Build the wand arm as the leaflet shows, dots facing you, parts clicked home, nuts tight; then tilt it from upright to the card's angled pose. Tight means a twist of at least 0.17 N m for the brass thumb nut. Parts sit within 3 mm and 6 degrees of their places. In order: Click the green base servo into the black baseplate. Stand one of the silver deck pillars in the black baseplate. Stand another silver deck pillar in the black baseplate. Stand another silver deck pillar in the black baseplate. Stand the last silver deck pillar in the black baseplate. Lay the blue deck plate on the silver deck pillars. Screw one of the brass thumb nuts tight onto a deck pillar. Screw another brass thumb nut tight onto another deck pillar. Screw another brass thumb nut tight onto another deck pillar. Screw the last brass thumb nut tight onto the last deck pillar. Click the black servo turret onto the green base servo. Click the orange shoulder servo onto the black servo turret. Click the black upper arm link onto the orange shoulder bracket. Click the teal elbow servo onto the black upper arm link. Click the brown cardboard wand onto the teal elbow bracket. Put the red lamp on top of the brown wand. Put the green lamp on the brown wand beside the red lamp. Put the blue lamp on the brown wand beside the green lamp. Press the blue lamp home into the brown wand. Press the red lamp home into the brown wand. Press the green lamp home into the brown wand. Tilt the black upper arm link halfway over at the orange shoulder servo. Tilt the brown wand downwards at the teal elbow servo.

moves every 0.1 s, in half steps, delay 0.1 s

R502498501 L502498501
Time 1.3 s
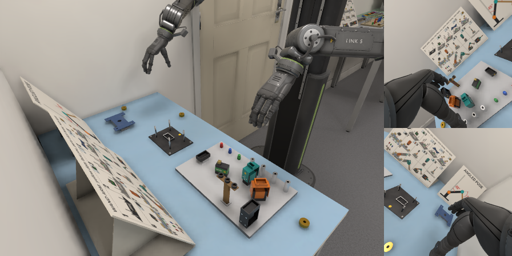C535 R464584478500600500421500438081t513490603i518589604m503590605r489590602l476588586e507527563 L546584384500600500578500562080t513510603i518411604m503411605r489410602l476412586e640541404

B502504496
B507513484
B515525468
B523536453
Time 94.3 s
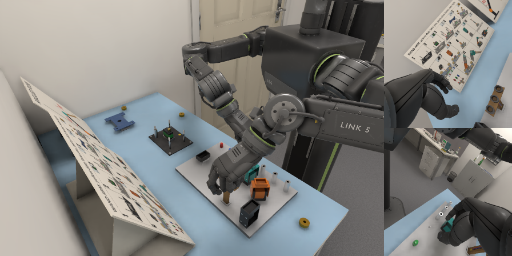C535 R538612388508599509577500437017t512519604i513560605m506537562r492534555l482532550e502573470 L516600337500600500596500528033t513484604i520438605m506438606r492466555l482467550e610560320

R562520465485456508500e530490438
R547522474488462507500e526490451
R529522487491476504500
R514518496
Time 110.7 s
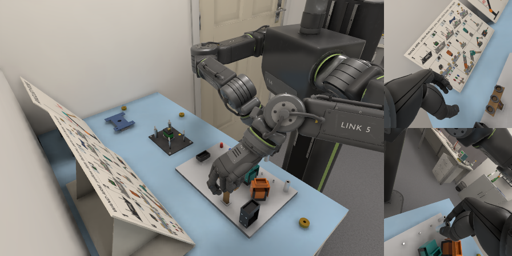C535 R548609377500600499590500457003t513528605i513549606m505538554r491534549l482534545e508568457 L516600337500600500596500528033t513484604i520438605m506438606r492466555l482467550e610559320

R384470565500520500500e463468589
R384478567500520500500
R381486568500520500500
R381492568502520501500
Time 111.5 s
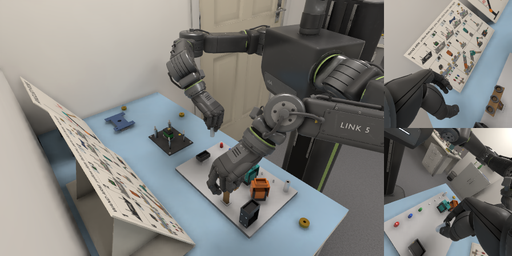C535 R510602398500600499578500438003t512528605i513549606m505538554r492535548l482535544e498563484 L516600337500600500596500528033t513484604i520438605m506438606r492466555l482467550e610560320

R384514567500520500500e495490546
R384520567502520501500
R384528567501520502500
R398534559499518502500
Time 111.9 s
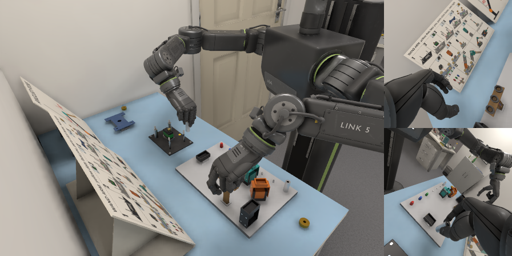C535 R490604408500600499571499430003t512528605i513549606m505538554r492535548l482535544e497562493 L516600337500600500596500528033t513484604i520438605m506438606r492466555l482467550e610560320

R422540547499516502500
R452542530499512502500
R475536516501508502500
R492530508
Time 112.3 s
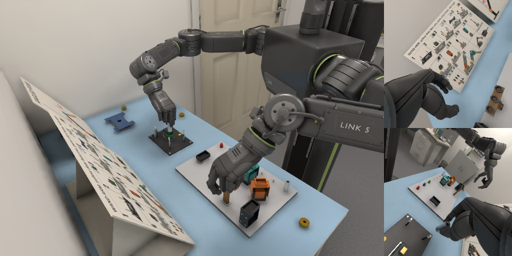C535 R476611416500600499564499423003t512528605i513549606m505538554r492535548l482535544e496566496 L516600337500600500596500528033t513484604i520438605m506438606r492466555l482467550e610560320

R499522504
R501514502t502510497r500501500
R501508502
hold
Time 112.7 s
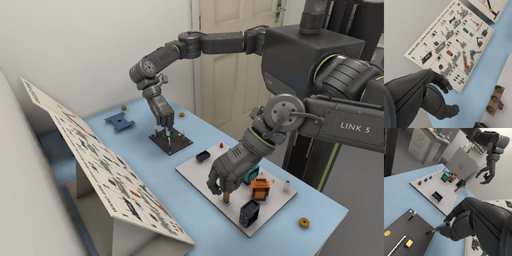C535 R475615417499600499563500422003t513528605i513549606m505538554r492535548l482535544e496568497 L516600337500600500596500528033t513484604i520438605m506438606r492466555l482467550e610560320

hold
hold
R503500503497500497500
R503502503495500495500
R503506503495500495500
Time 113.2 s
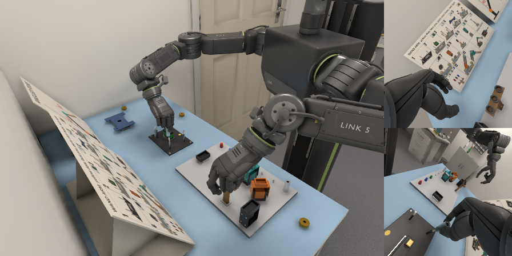C535 R475615417499600499563500422003t513528605i513549606m505538554r492536548l482535544e496569497 L516600337500600500596500528033t513484604i520438605m506438606r492466555l482467550e610560320

R501510502
R501516502
R501522502
R501534502e502514499
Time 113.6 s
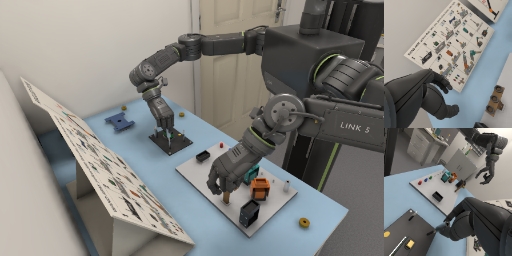C535 R475617417502600497563497422003t513528605i513549606m505538554r492536548l482535544e496570497 L516600337500600500596500528033t513484604i520438605m506438606r492466555l482467550e610560320

R502546501e503518497
R502556501e504524495
R503560503e502530492
R501550502
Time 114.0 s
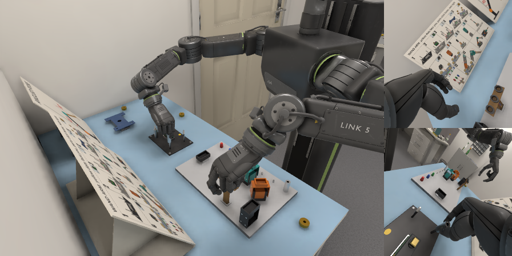C535 R475624417502600497563497422003t513528605i513549606m505538554r492536548l482535544e496573496 L516600337500600500596500528033t513484604i520438605m506438606r492466555l482467550e610560320

R501536502
hold
R501508502
hold
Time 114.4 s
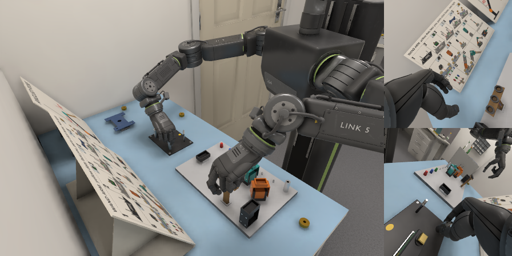C535 R475631417502600497563497422003t513528605i513549606m505538554r492536548l482535544e497577496 L516600337500600500596500528033t513484604i520438605m506438606r492466555l482467550e610560320

hold
Rt501507498i501493498
Rt500502499i500498499
Rt500499500i500501500
Rt500499500i500501500
R501498502t500498500i500502500
Rt500498500i499502500
Rt500495500i499506500m500500501r500500501l500500501
Rt500493500i499509500m500498503r500499504
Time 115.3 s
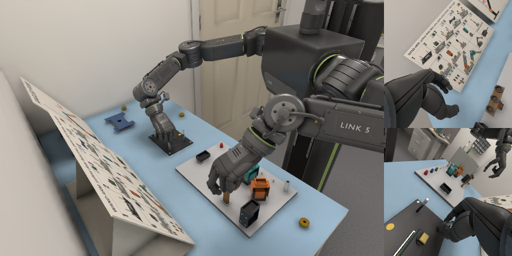C535 R475631417502600497563497422007t513526605i513552606m505538554r492536548l482535544e497577496 L516600337500600500596500528033t513484604i520438605m506438606r492466555l482467550e610560320

Ri500507500m500499503l501498503
Rm500498504r500498505l500498504
Rm500499503r500499504
Rm500499503l500500503
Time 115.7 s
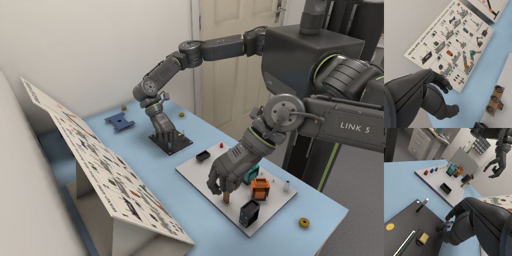C535 R475631417502600497563497422016t513519605i513560606m505536558r492534552l482533547e497577496 L516600337500600500596500528033t513484604i520438605m506438606r492466555l482467550e610560320

Rm500500502
Ri500499499
Rm500501501
Rm500501501
Rm500501501
R501494502m500501502
R501486502
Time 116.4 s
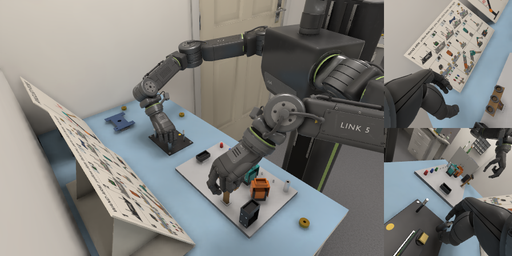C535 R475631417502600497563497422016t513519605i513559605m505536561r492534555l482533550e497577496 L516600337500600500596500528033t513484604i520438605m506438606r492466555l482467550e610560320

R501470502
R501454502
R506442500
R516436494
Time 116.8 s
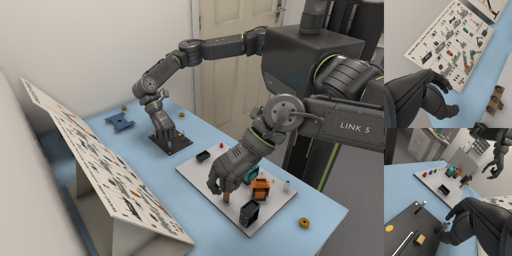C535 R475628417502600497563497422017t513519605i513559605m505537563r492534555l482533550e497575496 L516600337500600500596500528033t513484604i520438605m506438606r492466555l482467550e610560320

R541430478e498458499 Le498500499
R568426463
R592432447
R606444440500500500500
